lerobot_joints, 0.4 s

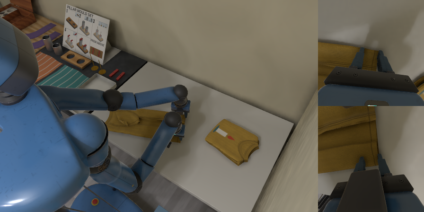R joints 2 9 113 8 -109 -26, 514 -199 19, 24 12 -96, 46 -89 0, 39. L joints -35 60 26 -11 -81 -116, 650 -134 19, 19 10 -98, 46 -89 0, 39. Torso joints 581. Base. Camera -83 -667 1129, 48 45 -75, 63 -77 -6
{"right_j1.pos": 1.7, "right_j2.pos": 9.2, "right_j3.pos": 113.4, "right_j4.pos": 7.8, "right_j5.pos": -108.8, "right_j6.pos": -25.9, "right_grip.pos": 41, "left_j1.pos": -35.1, "left_j2.pos": 59.8, "left_j3.pos": 26.2, "left_j4.pos": -11.0, "left_j5.pos": -80.5, "left_j6.pos": -116.4, "left_grip.pos": 42, "t1.pos": 581.5, "forward.pos": 0.0, "left.pos": 0.0, "turn_left.pos": 0.0}

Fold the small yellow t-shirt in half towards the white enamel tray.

{"right_j1.pos": 1.8, "right_j2.pos": 9.3, "right_j3.pos": 112.9, "right_j4.pos": 8.1, "right_j5.pos": -108.7, "right_j6.pos": -25.9, "right_grip.pos": 35, "left_j1.pos": -35.0, "left_j2.pos": 60.1, "left_j3.pos": 24.9, "left_j4.pos": -10.9, "left_j5.pos": -79.7, "left_j6.pos": -116.4, "left_grip.pos": 34, "t1.pos": 580.7, "forward.pos": 0.0, "left.pos": 0.0, "turn_left.pos": 0.0}
